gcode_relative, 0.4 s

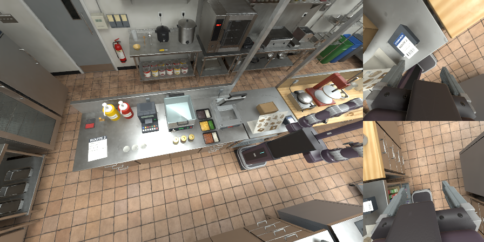R 393 -170 354, 42 1 -91, 0 -100 -1, 94. L 372 232 248, -7 13 -99, 64 -75 -15, 94. Base. Camera -1502 -84 1540, 14 42 -90, 98 -20 6

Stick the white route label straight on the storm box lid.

T1 G91 G1 X0.3 Y0.2 Z-0.1
T2 G91 G1 X-14.9 Y40.7 Z-73.5 A11.6 B13.1 C27.6 S93.6
